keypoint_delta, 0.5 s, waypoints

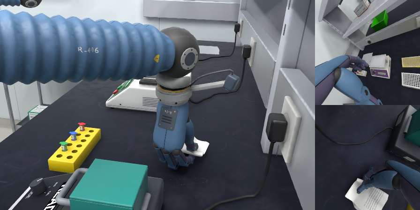R 79 342 544, 35 74 57, -39 67 -63, 6, tips 19 30 144, 23 51 143, 6 50 142, -10 51 137. L -122 -2 1250, 0 100 0, -82 0 -57, 116, tips 15 27 139, 23 -111 142, 6 -111 142, -10 -112 137. Camera 373, 1 40 92, 100 -2 0

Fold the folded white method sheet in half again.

R507490511480534468481521469t500501500i500499500m500500500r500500500 L500500500
